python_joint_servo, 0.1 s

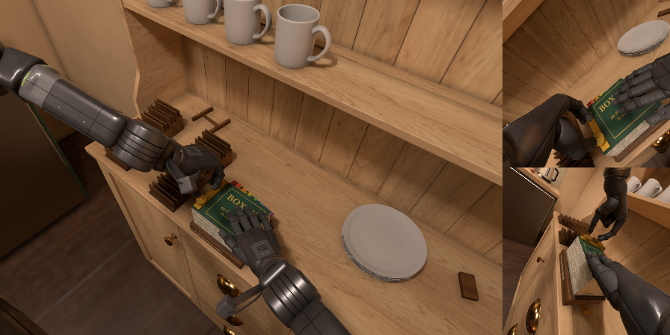R joints 100 68 -117 130 -123 22 -153, 392 -148 64, 18 21 -96, 59 76 27, 30, tips 56 104 74, 26 143 97, 3 154 102, -18 145 97, -40 123 85. L joints 117 22 -111 113 69 -62 83, 450 0 147, 0 0 -100, -96 28 0, 28, tips 14 -25 125, 25 -67 125, 7 -70 125, -10 -41 62, -21 -40 57. Torso joints 306. Base. Camera 120 -297 726, 57 31 -76, 51 -86 3
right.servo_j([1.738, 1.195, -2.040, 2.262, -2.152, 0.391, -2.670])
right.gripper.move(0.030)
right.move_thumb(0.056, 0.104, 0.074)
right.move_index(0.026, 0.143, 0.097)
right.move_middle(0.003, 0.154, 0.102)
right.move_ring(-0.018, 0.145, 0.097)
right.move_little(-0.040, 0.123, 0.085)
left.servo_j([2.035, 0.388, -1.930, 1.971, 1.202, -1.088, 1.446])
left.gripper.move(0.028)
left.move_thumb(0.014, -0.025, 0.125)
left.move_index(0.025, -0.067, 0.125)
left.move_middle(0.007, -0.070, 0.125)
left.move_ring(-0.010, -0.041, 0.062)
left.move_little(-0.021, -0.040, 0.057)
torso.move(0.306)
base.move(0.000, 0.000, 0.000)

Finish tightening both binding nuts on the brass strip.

right.servo_j([1.750, 1.159, -2.060, 2.244, -2.108, 0.439, -2.681])
right.gripper.move(0.015)
right.move_index(0.027, 0.142, 0.098)
right.move_middle(0.004, 0.132, 0.120)
right.move_ring(-0.018, 0.144, 0.098)
right.move_little(-0.040, 0.122, 0.086)
left.servo_j([2.045, 0.271, -1.928, 1.883, 1.248, -1.282, 1.733])
left.gripper.move(0.033)
left.move_thumb(0.015, -0.023, 0.125)
left.move_index(0.024, -0.071, 0.126)
left.move_middle(0.007, -0.071, 0.125)
left.move_ring(-0.010, -0.041, 0.064)
left.move_little(-0.021, -0.040, 0.058)
